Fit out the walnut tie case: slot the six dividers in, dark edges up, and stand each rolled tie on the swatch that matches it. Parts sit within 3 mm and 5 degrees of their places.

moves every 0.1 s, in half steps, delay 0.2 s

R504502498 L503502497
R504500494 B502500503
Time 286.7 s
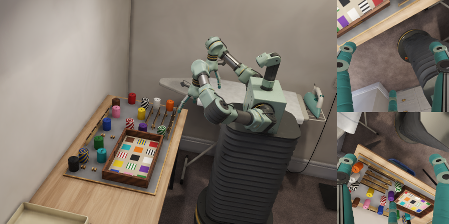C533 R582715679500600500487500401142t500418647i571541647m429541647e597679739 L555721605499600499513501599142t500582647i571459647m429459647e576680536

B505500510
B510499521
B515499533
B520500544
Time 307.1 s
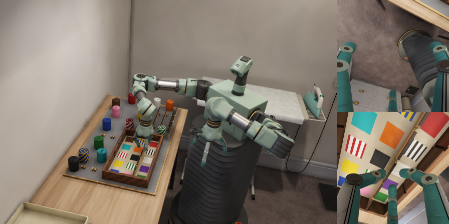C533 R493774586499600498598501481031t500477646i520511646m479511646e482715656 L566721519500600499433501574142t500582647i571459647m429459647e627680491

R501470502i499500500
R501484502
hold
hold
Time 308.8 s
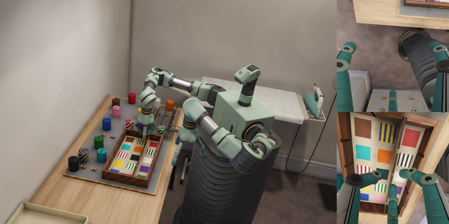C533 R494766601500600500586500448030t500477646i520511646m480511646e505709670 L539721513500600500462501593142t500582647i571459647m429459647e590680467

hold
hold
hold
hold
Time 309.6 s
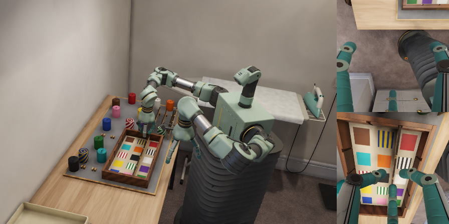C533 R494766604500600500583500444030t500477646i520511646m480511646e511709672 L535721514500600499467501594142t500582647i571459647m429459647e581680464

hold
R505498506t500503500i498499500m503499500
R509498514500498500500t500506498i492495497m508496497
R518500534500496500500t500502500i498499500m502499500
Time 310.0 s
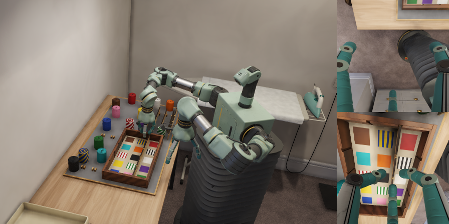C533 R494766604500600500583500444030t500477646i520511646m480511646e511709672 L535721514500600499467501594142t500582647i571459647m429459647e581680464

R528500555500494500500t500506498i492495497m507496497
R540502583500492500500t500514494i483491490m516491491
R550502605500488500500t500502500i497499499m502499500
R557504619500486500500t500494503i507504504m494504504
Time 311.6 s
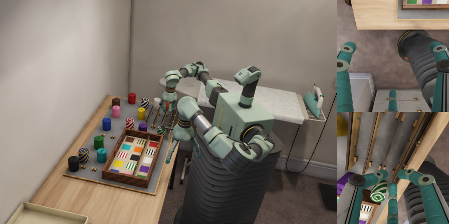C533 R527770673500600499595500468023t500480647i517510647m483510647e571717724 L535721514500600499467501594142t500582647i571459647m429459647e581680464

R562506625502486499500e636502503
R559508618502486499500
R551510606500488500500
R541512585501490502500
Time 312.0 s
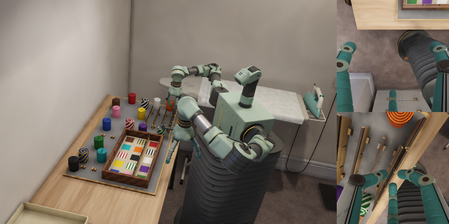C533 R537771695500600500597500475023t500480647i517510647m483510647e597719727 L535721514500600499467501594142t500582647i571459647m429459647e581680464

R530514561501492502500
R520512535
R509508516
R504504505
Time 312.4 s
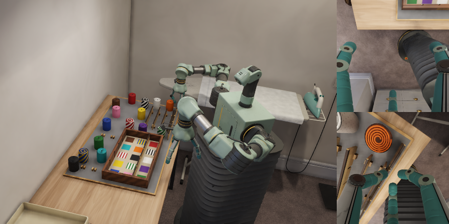C533 R544774709500600499598500481023t500480647i517510647m483510647e612718725 L535721514500600499467501594142t500582647i571459647m429459647e581680464

hold
hold
hold
hold
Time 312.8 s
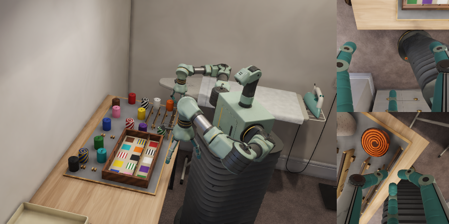C533 R544775710500600500598500481023t500480647i517510647m483510647e613718725 L535721514500600499467501594142t500582647i571459647m429459647e581680464

hold
R503496497
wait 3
R502502499
R502510499501500497500
R499522498
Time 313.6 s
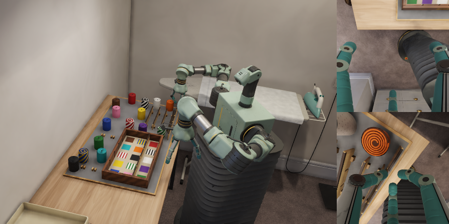C533 R544775710500600500598500481023t500480647i517510647m483510647e613718725 L535721514500600499467501594142t500582647i571459647m429459647e581680464

R499534498
R501544497e498524501
R501546497
R502546499
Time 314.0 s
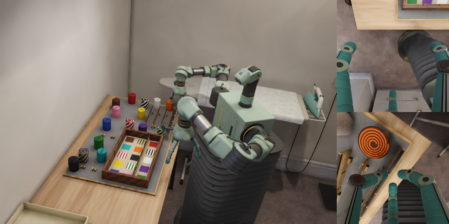C533 R544779710501600500598499481023t500480647i517510647m483510647e612719725 L535721514500600499467501594142t500582647i571459647m429459647e581680464

R502544499
R502536499
R504524498
hold
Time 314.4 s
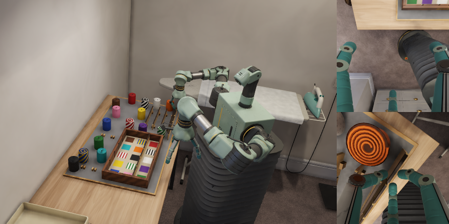C533 R544788710501600500598499481023t500480647i517510647m483510647e612722725 L535721514500600499467501594142t500582647i571459647m429459647e581680464

R502502499
hold
hold
hold
Rt500505500i495497500m504498500
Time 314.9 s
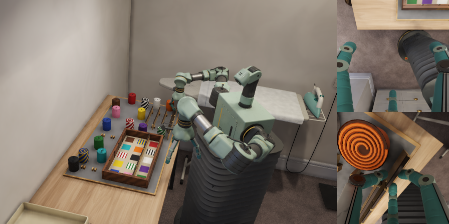C533 R544790710501600500598499481023t500480647i517510647m483510647e612723725 L535721514500600499467501594142t500582647i571459647m429459647e581680464

hold
Rt500505500i495497500m505497500
Rt500505500i495497500m505497500
Rt500505500i495497500m505497500
Rt500505500i495497500m505497500
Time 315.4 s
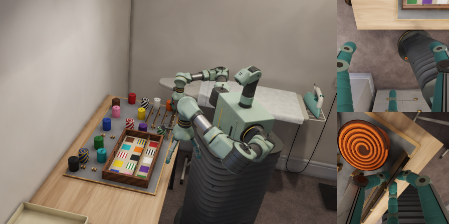C533 R544790710501600500598499481013t500485647i512507647m487508647e612723725 L535721514500600499467501594142t500582647i571459647m429459647e581680464

Rt500500499i499499499m505497499
Rt500499499m505496499
Rt500503499i497498499m502498499
Rt500514494i484490491m513492491
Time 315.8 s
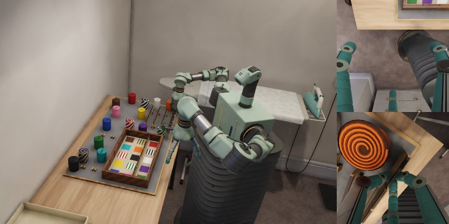C533 R544790710501600500598499481006t500487647i509506647m492506647e612723725 L535721514500600499467501594142t500582647i571459647m429459647e581680464

R504494498498500501500t500524487i473484480m524485480
R504492498495500503500t500530480i468480469m532480469
R503482501490500502500m531481471
R503472501488500503500t500528481
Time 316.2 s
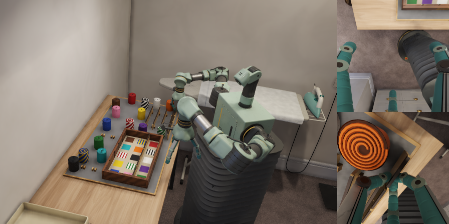C533 R544790710501600500598499481000t500489647i505504646m494504646e612723725 L535721514500600499467501594142t500582647i571459647m429459647e581680464

R503456501488500503500i470481471e510500498
R502446499490500502500m530481471
R502440499492500502500
R502446499
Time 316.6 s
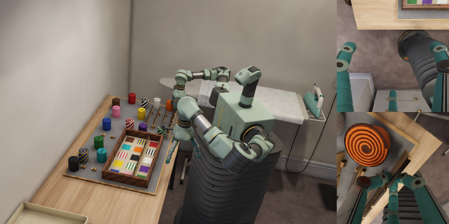C533 R544785710499600493598500481000t500490646i505504646m495504646e614723725 L535721514500600499467501594142t500582647i571459647m429459647e581680464

R502458499
R502474499
R502486499
R504492498
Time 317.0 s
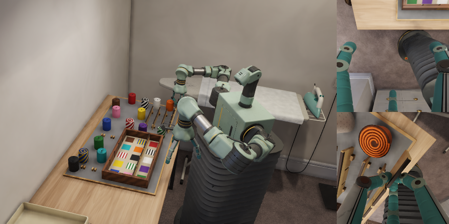C533 R544777710499600491598499481000t500490646i504505646m495504646e614721725 L535721514500600499467501594142t500582647i571459647m429459647e581680464

hold
hold
hold
R502494499
R502488499
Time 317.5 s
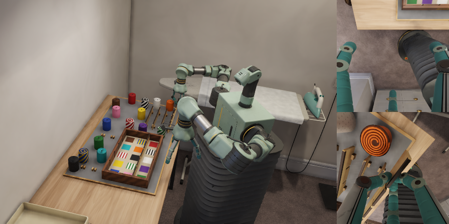C533 R544776710499600491598499481000t500490646i504505646m495504646e614720725 L535721514500600499467501594142t500582647i571459647m429459647e581680464

R502474499
R501460497
R495448489e486484504
R488442479e477484506
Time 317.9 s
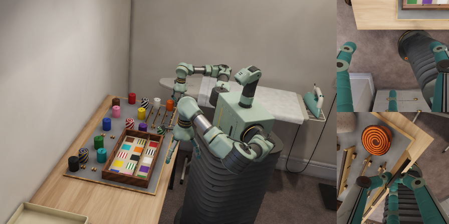C533 R544774710499600491598499481000t500490646i504505646m495504646e614719725 L535721514500600499467501594142t500582647i571459647m429459647e581680464

R474448459e456490509
R463458440e436496510
R449474418501500502500e412502510
R439484405e395508506
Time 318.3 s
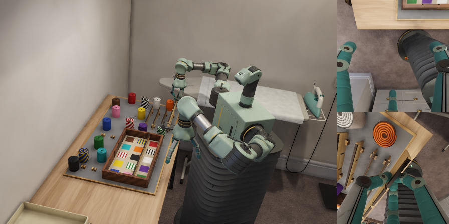C533 R541766706499600491598500481000t500490646i504505646m495504646e611716725 L535721514500600499467501594142t500582647i571459647m429459647e581680464

R433492397503500501500e378506503
R432494395e368504495
R431494393
R433494392501498502500
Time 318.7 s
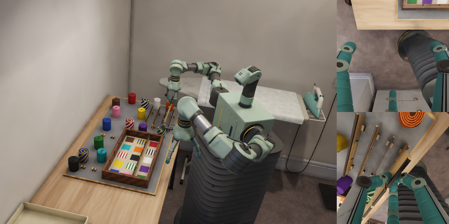C533 R530764690499600492598500481000t500490646i504505646m495504646e595717727 L535721514500600499467501594142t500582647i571459647m429459647e581680464

R432494390 L504498498
R430494391
R431494393501500502500
R431494393
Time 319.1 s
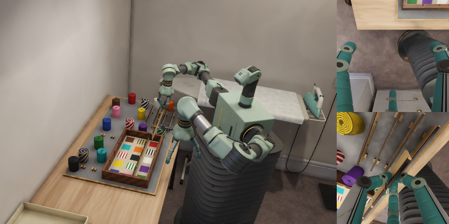C533 R518763672498600493598500482000t500490646i504505646m495504646e573716724 L535721514500600499467501594142t500582647i571459647m429459647e581680464

R431494393501500502500
R430492391501500502500
R430492391
R433494392501500502500e393486415
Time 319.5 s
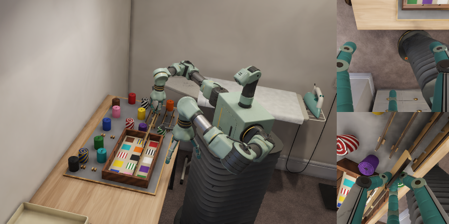C533 R506763655498600494598501482000t500490646i504505646m495504646e551714716 L535721514500600499467501594142t500582647i571459647m429459647e581680464

R433494392501500502500
R434494394
R435496398501500502500
R439502405
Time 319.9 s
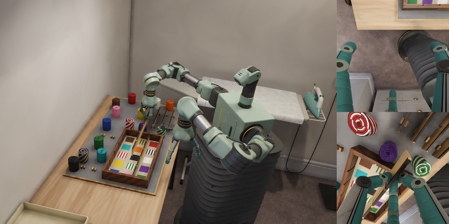C533 R494762637498600495598501482000t500490646i504505646m495504646e532712702 L535721514500600499467501594142t500582647i571459647m429459647e581680464

R450512420501500502500
R461522439
R478528462
R489530481
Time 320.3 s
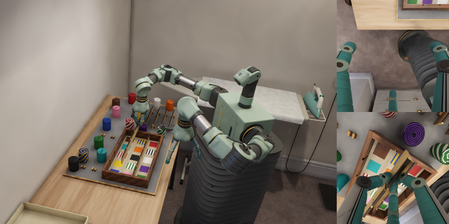C533 R483763621498600496598502482000t500490646i504505646m495504646e519711687 L535721514500600499467501594142t500582647i571459647m429459647e581680464

R498522492
R501514497
hold
hold
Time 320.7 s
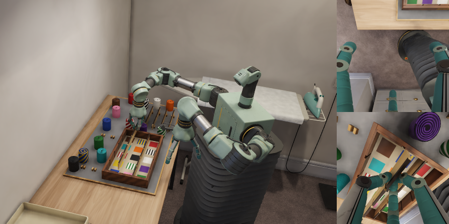C533 R481768617497600496598502482000t500490646i504505646m495504646e516714682 L535721514500600499467501594142t500582647i571459647m429459647e581680464

hold
hold
R501506502
R501514502501498502500
R501520502
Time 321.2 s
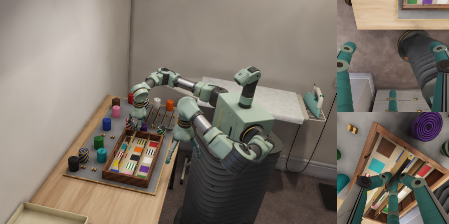C533 R481769617497600496598502482000t500490646i504505646m495504646e515714682 L535721514500600499467501594142t500582647i571459647m429459647e581680464

R501520502
R502516499
R502514499
R502508495
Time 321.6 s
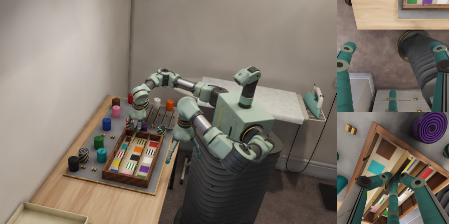C533 R480773618496600497599503483000t500490646i504505646m495504646e516716682 L535721514500600499467501594142t500582647i571459647m429459647e581680464

R502506495498500501500
R502506495496500502500
R502510499
R503512501494500501500
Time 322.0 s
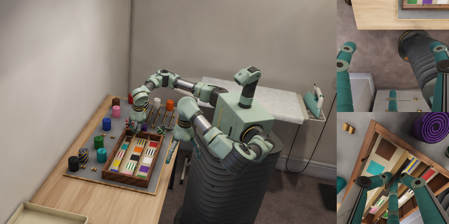C533 R480775617496600496599503483000t500490646i504505646m495504646e515717682 L535721514500600499467501594142t500582647i571459647m429459647e581680464

R503514503494500501500
R503512503494500501500
R503510503
hold
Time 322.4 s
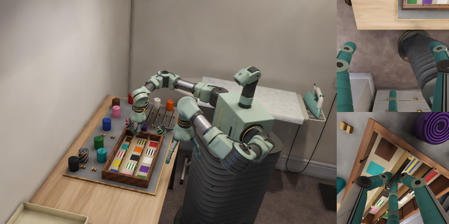C533 R480777617496600493599503483000t500490646i504505646m495504646e516719683 L535721514500600499467501594142t500582647i571459647m429459647e581680464

R503500501
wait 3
R503498501
R503502501
R503506501
R502508499
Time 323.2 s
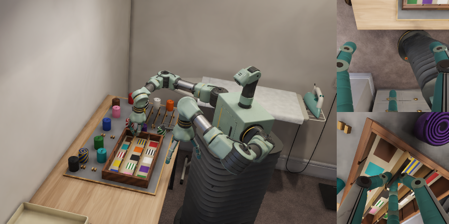C533 R480779618496600492599503483000t500490646i504505646m495504646e517720684 L535721514500600499467501594142t500582647i571459647m429459647e581680464

R502510499
R502510499
R503510501
R503510501
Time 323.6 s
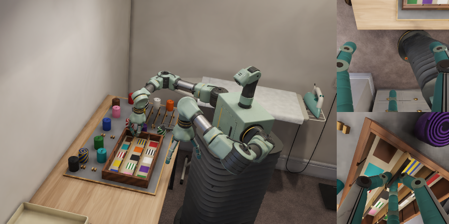C533 R480780618496600492599503483000t500490646i504505646m495504646e517721684 L535721514500600499467501594142t500582647i571459647m429459647e581680464

R503510501
R503510501
R503510501
R503512501
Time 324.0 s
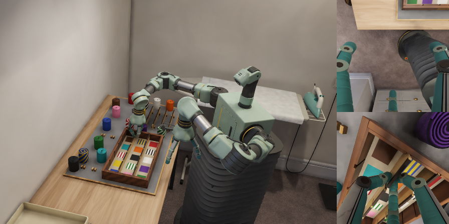C533 R480783618496600492599503483000t500490646i504505646m495504646e517722684 L535721514500600499467501594142t500582647i571459647m429459647e581680464

R502512499
R502512499
R502510499
R503510501
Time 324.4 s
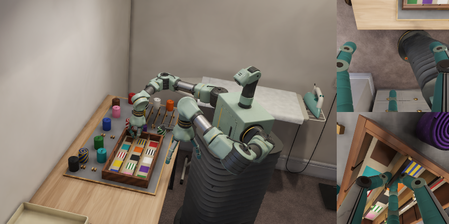C533 R480785618496600492599503483000t500490646i504505646m495504646e517723684 L535721514500600499467501594142t500582647i571459647m429459647e581680464

R503508501
R503506501
hold
hold
